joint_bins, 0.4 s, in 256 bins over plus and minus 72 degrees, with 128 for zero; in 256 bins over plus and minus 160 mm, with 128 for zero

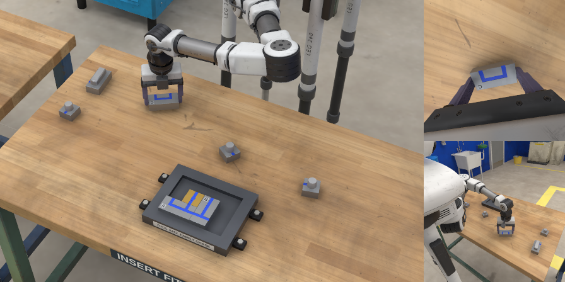R joints -52 101 95 140 86 79 50, 538 -95 30, -1 1 -100, -68 73 1, 87. Torso joints 637. Base. Camera 1675 896 1452, -56 -40 -73, -59 81 1

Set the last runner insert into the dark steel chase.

111 135 112 121 110 134 116 175 128 128 128 128
